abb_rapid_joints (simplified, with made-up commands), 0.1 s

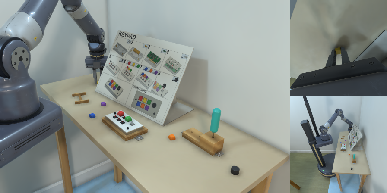R joints -8 61 71 0 48 -23, 591 78 815, -1 0 -100, 52 -85 0, 18. Torso joints 533. Camera -389 -670 1308, 81 40 -43, 45 -89 1
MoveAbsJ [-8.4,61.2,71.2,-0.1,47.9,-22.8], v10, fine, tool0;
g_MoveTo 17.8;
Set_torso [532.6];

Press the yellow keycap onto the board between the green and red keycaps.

MoveAbsJ [-8.5,60.3,71.4,-0.1,48.5,-22.8], v40, fine, tool0;
g_MoveTo 8.8;
